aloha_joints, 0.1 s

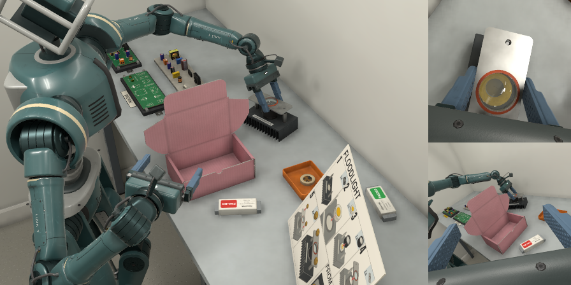R joints 6 46 34 114 -50 90 -36, 348 -296 393, 23 97 -12, 96 -25 -12, 110. L joints 62 62 -74 79 -87 54 -30, 554 374 95, 35 -30 -89, -64 -77 1, 58. Torso joints 488. Base. Camera 584 -1323 1267, -11 78 -61, 99 8 -7
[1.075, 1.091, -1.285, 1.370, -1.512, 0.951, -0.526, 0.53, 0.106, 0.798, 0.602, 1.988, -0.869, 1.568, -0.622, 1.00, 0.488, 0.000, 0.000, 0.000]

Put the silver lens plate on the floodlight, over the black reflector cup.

[1.059, 1.080, -1.287, 1.352, -1.508, 0.933, -0.543, 0.44, 0.109, 0.799, 0.598, 1.988, -0.871, 1.566, -0.621, 1.00, 0.488, 0.000, 0.000, 0.000]
